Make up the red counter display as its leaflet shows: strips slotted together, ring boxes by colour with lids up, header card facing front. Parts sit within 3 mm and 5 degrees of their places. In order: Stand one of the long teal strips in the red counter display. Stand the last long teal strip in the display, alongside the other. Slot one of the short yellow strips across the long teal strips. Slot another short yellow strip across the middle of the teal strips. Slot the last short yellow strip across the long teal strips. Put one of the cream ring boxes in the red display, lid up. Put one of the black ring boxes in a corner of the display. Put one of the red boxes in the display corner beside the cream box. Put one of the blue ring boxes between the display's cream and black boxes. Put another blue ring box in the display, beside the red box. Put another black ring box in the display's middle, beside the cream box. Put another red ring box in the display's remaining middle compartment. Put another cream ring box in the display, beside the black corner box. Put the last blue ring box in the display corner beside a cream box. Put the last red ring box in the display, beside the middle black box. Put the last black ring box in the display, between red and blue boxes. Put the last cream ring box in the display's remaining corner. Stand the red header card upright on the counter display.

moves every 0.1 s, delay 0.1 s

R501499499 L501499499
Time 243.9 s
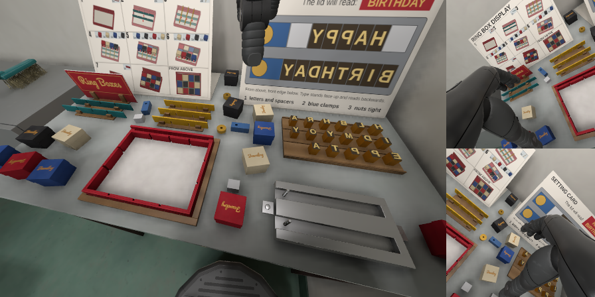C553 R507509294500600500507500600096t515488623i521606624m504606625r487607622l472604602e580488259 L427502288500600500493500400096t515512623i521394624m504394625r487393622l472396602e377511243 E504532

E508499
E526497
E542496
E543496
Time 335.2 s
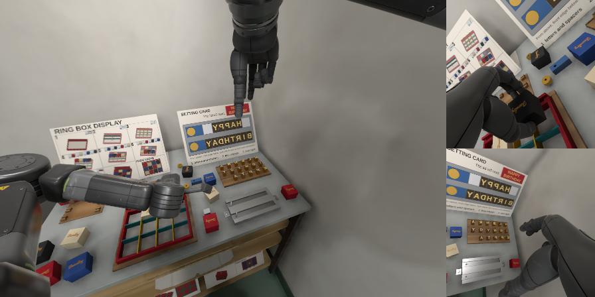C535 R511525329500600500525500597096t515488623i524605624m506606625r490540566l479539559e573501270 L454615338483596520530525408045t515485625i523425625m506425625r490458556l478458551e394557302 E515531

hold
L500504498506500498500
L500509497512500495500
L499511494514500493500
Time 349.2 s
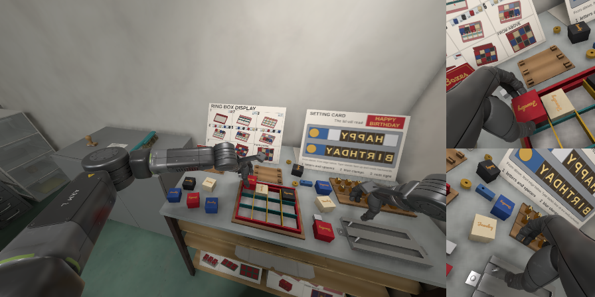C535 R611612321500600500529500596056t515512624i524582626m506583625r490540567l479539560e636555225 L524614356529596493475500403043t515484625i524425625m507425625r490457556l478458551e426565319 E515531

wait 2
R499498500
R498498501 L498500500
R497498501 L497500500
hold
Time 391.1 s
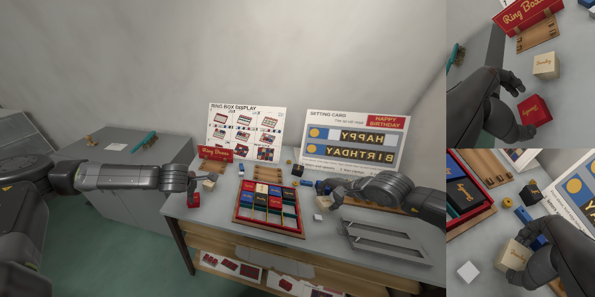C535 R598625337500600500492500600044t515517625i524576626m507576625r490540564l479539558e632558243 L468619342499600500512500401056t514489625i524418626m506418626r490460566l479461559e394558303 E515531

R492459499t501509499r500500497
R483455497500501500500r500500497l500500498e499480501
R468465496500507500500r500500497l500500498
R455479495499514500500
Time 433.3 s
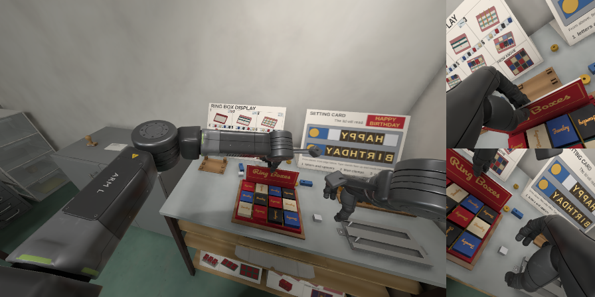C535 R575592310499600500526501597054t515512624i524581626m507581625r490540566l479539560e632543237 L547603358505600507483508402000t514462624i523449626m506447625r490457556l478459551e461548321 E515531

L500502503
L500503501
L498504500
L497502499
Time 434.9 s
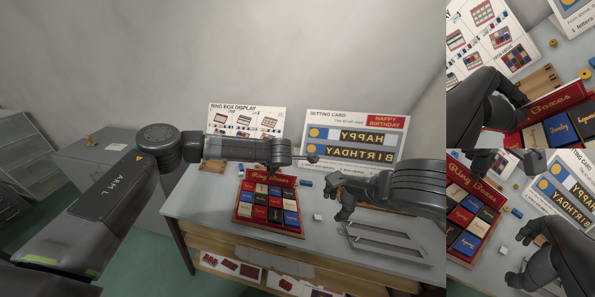C535 R575592310499600500526501597054t515512624i524581626m507581625r490540566l479539560e632543237 L547608359504600508483508402000t514462624i523449626m506447625r490457556l478459551e462550321 E515531

L499508499
L499507499t502491497i499504498m500503498
Lt501497499i500501499m500501499
L499501499t500501500i500499500m500499500
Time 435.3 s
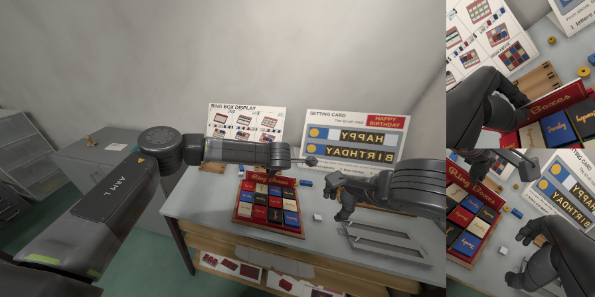C535 R575592310499600500526501597054t515512624i524581626m507581625r490540566l479539560e632543237 L547611359503600508483508402000t514462624i523450626m506447624r490457556l478459551e463552321 E515531

Lt500501500i500498501
Lt500501500i500497501m500497501
Lt500501500i500495501m500497500
Lt500505500i501491500m500494500r500501501l500501501
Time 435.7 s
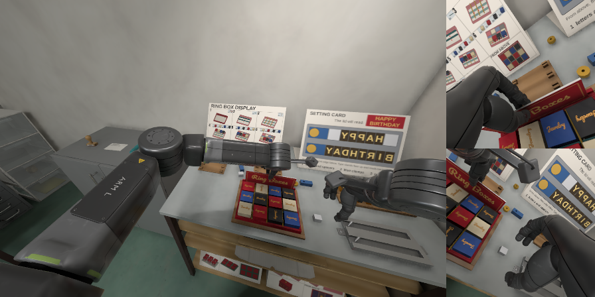C535 R575592310499600500526501597054t515512624i524581626m507581625r490540566l479539560e632543237 L547611359504600508483508402003t514465624i523448626m506445625r490457556l478459551e463552321 E515531

Lt501505500i500491499m500494500r500501502l501502503
Lt501503500i500491499r500502506l501502505
Lt501500500i500495500r500501504
L499496500r500501507
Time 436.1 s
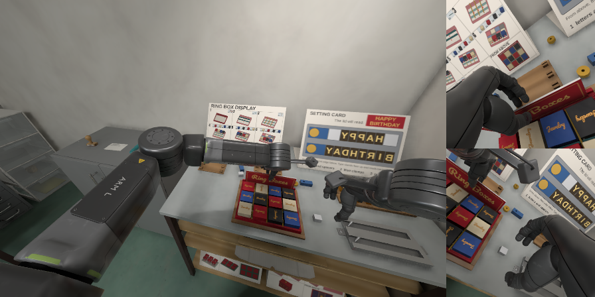C535 R575592310499600500526501597054t515512624i524581626m507581625r490540566l479539560e632543237 L547611359504600508483508402015t515469624i523439626m506439625r490459560l479461555e463552321 E515531

L499486500r500501505l500500502
L498474499i500501499r500501503
L492463497r500500502l500500502e493477499
L485458494r500500501
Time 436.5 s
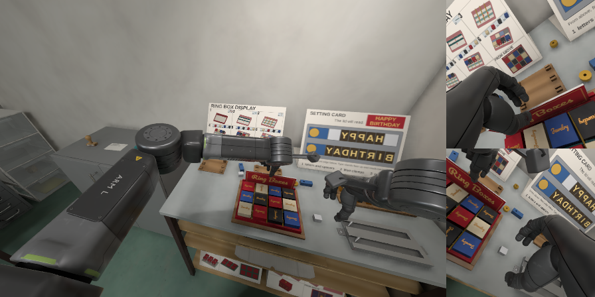C535 R575592310499600500526501597054t515512624i524581626m507581625r490540566l479539560e632543237 L547605359504600508483508402014t515468624i523439625m506439625r490460565l478461557e462550321 E515531

L471465490l501500502
L458479485
L450490483
L448495482e452494498
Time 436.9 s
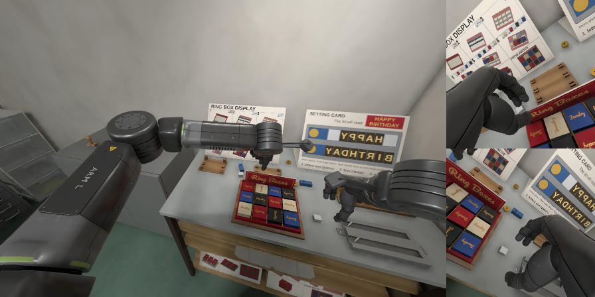C535 R575592310499600500526501597054t515512624i524581626m507581625r490540566l479539560e632543237 L535594355504600508483509402014t515468624i523439625m506439625r490460566l479461559e451542321 E515531

L449497481e451495495
L451497482e454494492
L461498485e463499493
Re500500501 L473499490e475501495
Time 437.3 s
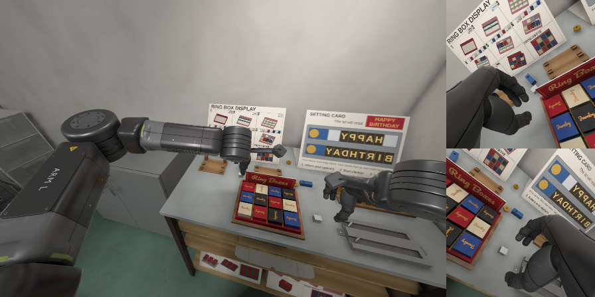C535 R576592310499600500526500597054t515512624i524581626m507581625r490540566l479539560e633543237 L514592347504600509483509402014t515468624i523439625m506439625r490460566l479461559e428539318 E515531

L486501494e487501497
L495496498e497497498
hold
hold
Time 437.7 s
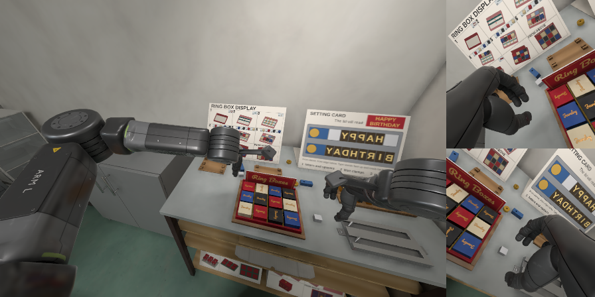C535 R576592310499600500526501597054t515512624i524581626m507581625r490540566l479539560e632543237 L510592345504600508483508402014t515468624i523439625m506439625r490460566l479461559e425539317 E515531

hold
hold
hold
hold
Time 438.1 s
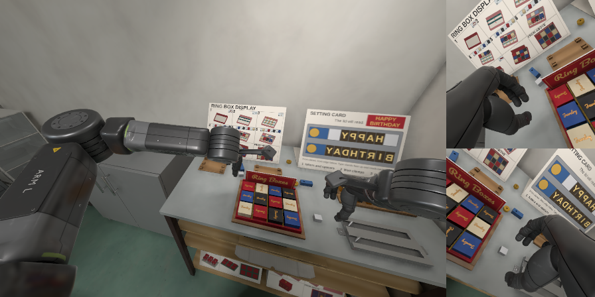C535 R576592310499600500526501597054t515512624i524581626m507581625r490540566l479539560e632543237 L510592345503600508483508402014t515468624i523439625m506439625r490460566l479461559e425539317 E515531

hold
hold
hold
hold
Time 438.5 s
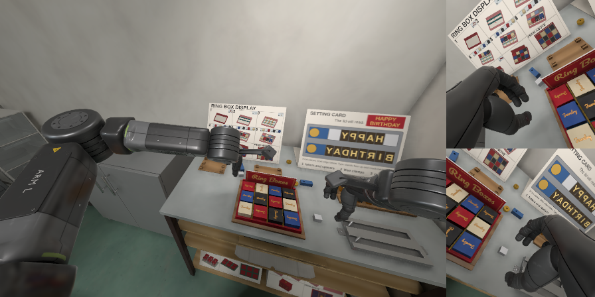C535 R576592310499600500526501597054t515512624i524581626m507581625r490540566l479539560e632543237 L510592345503600508483508402014t515468624i523439625m506439625r490460566l479461559e425539317 E515531

done
